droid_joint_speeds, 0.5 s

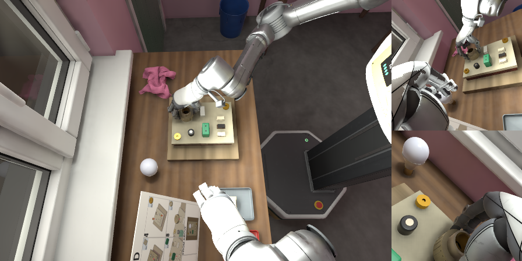R joints 34 29 -52 104 15 -76 53, 634 -94 89, 0 -1 -100, 98 19 0, 44, tips 14 21 134, 26 81 135, 7 81 135, -11 44 68. L joints 28 65 -17 129 83 -74 -5, 532 268 286, 0 0 -100, -50 87 0, 104, tips 9 10 133, 25 -112 135, 6 -113 135, -11 -113 131. Torso joints 800. Base. Camera 578 290 871, 2 -37 -93, -100 0 -3

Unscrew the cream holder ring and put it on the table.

[0.50, 0.42, -0.32, -0.23, 1.82, 0.81, -2.19, 0.72, 0.001, 0.000, 0.001, 0.000, 0.000, 0.000, 0.000, 0.000, 0.000, 0.000, 0.002, -0.009, -0.01, 0.00, 0.00, 0.00, 0.00, 0.00, 0.00, 0.00, 0.000, 0.000, 0.000, 0.000, 0.000, 0.000, 0.000, 0.000, 0.000, 0.000, 0.000, 0.000, 0.002, 0.000, 0.000, 0.000]
